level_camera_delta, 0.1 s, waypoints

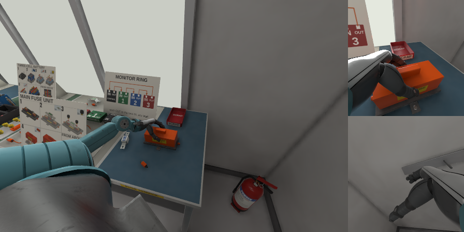R 544 205 37, 36 44 82, 91 1 -40, 96, tips 15 -12 123, 21 106 124, 4 106 125. L -73 502 485, 65 74 -16, -25 0 -97, 67, tips 15 -5 124, 21 -87 125, 4 -87 125. Base. Head 44 38. Camera 563, 0 61 79, 100 0 0

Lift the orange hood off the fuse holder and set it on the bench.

L500500500499500500482t502460493i499523497m500512498 B500500500 E496500
